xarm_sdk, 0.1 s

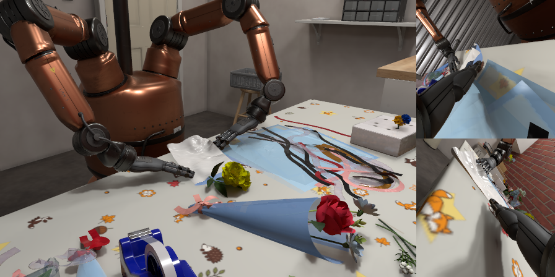R 446 -246 719, 13 22 -97, 49 83 26, 25, tips 47 87 62, 23 121 81, 4 129 86, -15 122 82. L 451 58 732, -2 -9 -100, 31 95 -9, 25, tips 46 -87 62, 22 -120 82, 4 -129 85, -15 -121 82. Camera 1054 -745 1148, -62 70 -35, 74 67 1
right.set_servo_cartesian([446.0, -245.5, 719.1, 165.0, -0.2, 149.3])
right.set_gripper_position(262)
right.move_thumb(46.9, 87.5, 62.2)
right.move_index(22.8, 120.9, 81.3)
right.move_middle(3.6, 128.8, 85.7)
right.move_ring(-15.0, 122.1, 81.8)
left.set_servo_cartesian([450.8, 58.0, 732.0, -174.8, 0.4, 161.8])
left.set_gripper_position(262)
left.move_thumb(46.2, -87.1, 62.4)
left.move_index(22.1, -120.2, 81.6)
left.move_middle(3.7, -129.0, 85.2)
left.move_ring(-14.6, -121.4, 82.0)

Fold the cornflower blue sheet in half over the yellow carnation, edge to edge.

right.set_servo_cartesian([446.1, -247.6, 728.6, 167.1, -0.3, 149.3])
right.set_gripper_position(227)
right.move_thumb(46.4, 87.5, 62.2)
right.move_index(22.8, 120.9, 81.5)
right.move_middle(3.6, 122.0, 91.6)
right.move_ring(-14.9, 122.1, 81.8)
left.set_servo_cartesian([451.0, 57.9, 730.9, -175.2, 0.3, 161.8])
left.set_gripper_position(242)
left.move_thumb(46.5, -87.1, 62.1)
left.move_index(22.5, -120.1, 80.8)
left.move_middle(3.7, -125.9, 88.6)
left.move_ring(-14.5, -120.8, 82.8)
